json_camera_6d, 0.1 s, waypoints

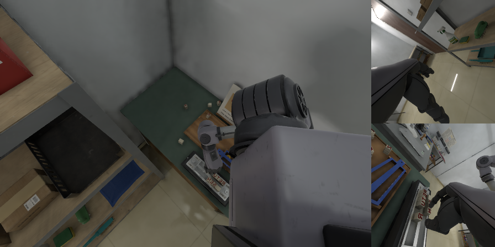R 121 221 834, -20 64 74, 55 70 -46, 16, tips 14 25 124, 22 68 125, 5 43 74, -11 40 66, -27 38 59. L -150 629 615, -3 69 72, 96 -18 22, 96, tips 15 12 123, 26 -105 124, 5 -106 125, -16 -106 122, -40 -102 103. Base. Head -83 66. Camera 1751, 0 -41 -91
{"right": {"position": [0.121, 0.221, 0.834], "rotation": [0.814, -0.311, 0.490, 0.546, 0.699, -0.463], "gripper": 0.016, "thumb": [0.014, 0.025, 0.124], "index": [0.022, 0.068, 0.125], "middle": [0.005, 0.043, 0.074], "ring": [-0.011, 0.040, 0.066], "little": [-0.027, 0.038, 0.059]}, "left": {"position": [-0.150, 0.629, 0.615], "rotation": [-0.280, -0.700, 0.657, 0.959, -0.181, 0.217], "gripper": 0.096, "thumb": [0.015, 0.012, 0.123], "index": [0.026, -0.105, 0.124], "middle": [0.005, -0.106, 0.125], "ring": [-0.016, -0.106, 0.122], "little": [-0.040, -0.102, 0.103]}, "base": [0.000, 0.000, 0.000], "head": [-1.449, 1.151]}

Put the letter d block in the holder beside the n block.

{"right": {"position": [0.121, 0.222, 0.835], "rotation": [0.814, -0.311, 0.490, 0.546, 0.698, -0.463], "gripper": 0.016, "thumb": [0.014, 0.025, 0.124], "index": [0.022, 0.068, 0.125], "middle": [0.005, 0.044, 0.073], "ring": [-0.011, 0.040, 0.066], "little": [-0.027, 0.038, 0.059]}, "left": {"position": [-0.149, 0.630, 0.615], "rotation": [-0.281, -0.700, 0.657, 0.959, -0.181, 0.217], "gripper": 0.096, "thumb": [0.015, 0.012, 0.123], "index": [0.026, -0.105, 0.124], "middle": [0.005, -0.106, 0.125], "ring": [-0.016, -0.106, 0.122], "little": [-0.040, -0.102, 0.103]}, "base": [-0.001, 0.001, -0.005], "head": [-1.442, 1.150]}
